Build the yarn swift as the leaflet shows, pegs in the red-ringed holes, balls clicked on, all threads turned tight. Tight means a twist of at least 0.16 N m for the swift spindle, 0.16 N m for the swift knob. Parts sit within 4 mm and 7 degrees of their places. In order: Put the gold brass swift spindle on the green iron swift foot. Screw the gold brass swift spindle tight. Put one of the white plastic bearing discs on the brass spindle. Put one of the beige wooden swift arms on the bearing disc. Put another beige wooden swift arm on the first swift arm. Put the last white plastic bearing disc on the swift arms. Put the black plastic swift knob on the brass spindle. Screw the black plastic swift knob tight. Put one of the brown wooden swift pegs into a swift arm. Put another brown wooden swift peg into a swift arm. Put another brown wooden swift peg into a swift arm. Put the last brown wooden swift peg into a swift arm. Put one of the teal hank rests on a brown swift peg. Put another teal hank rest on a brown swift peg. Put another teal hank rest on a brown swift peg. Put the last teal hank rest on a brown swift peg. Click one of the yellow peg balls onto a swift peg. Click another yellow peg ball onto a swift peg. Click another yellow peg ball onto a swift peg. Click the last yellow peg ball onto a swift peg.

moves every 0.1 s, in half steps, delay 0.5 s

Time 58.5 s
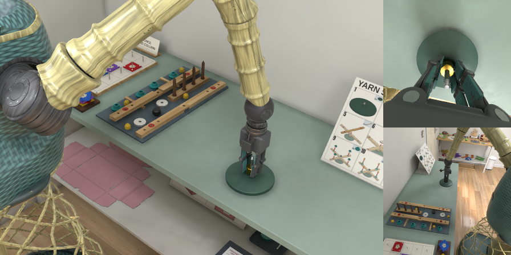C537 R554763555500600501578501438026e513594535

R498498502500496500500e501500496
Re506500485
hold
hold
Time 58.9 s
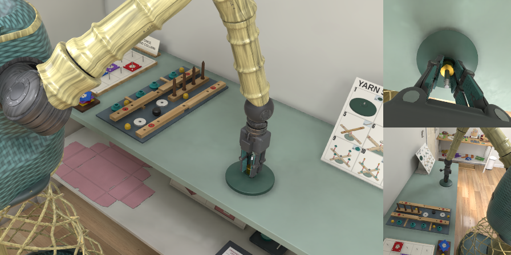C537 R554763555500600501567501426027e511594540

hold
R498500500500526500500e490500527
R498498500500548500500e478502551
R500498502500536500500
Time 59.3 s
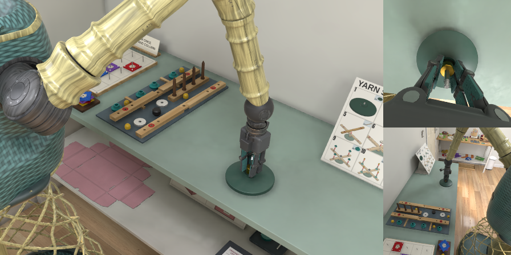C537 R554763555500600501568501426026e511593540

R498498502500500500500
hold
hold
hold
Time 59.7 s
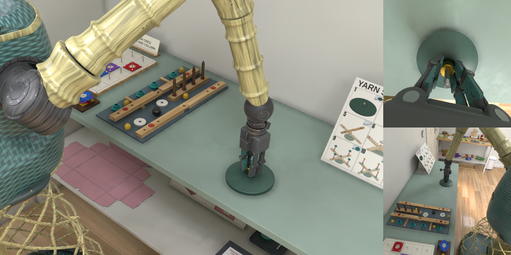C537 R554763555500600502558501419026e510593542

hold
R498498500500504500500
R498498500500526500500e490502525
R498498500500500500500e500500500
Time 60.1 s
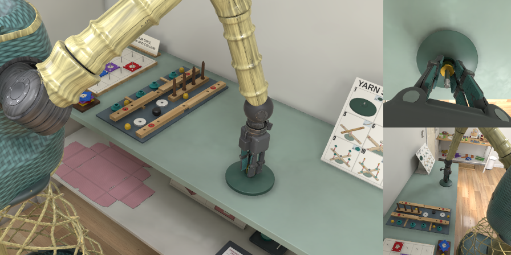C537 R554763555501600502554501416027e509594545

Re506500487
hold
hold
hold
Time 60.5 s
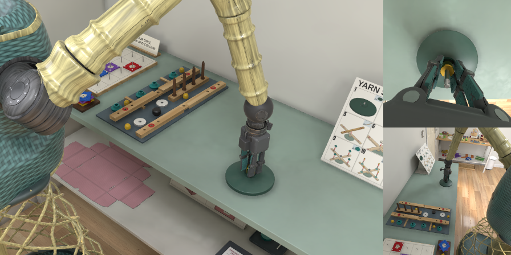C537 R554763555501600502552501415027e509594545

R500498500500526500500e488504529
R500498500500550500500e476506557
R500498502500492500500e505500491
Re515496466
